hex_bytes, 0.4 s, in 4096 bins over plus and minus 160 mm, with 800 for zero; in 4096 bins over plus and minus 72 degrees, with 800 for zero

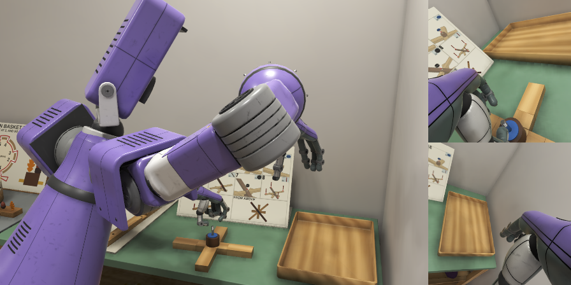R 182 318 935, 0 100 0, 76 0 65, 96, tips 15 -12 123, 21 106 124, 4 106 125, -13 107 122. L -2 610 1251, 10 99 -12, -83 2 -56, 23, tips 16 -20 107, 16 -73 108, 6 -43 74, -10 -40 66. Base. Camera 699, 0 26 97, 100 0 0

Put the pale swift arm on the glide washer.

80080080080080080000080080080080080080080080080080080080081B7FD749800800800C44800800800800800800800800800800800800800800800
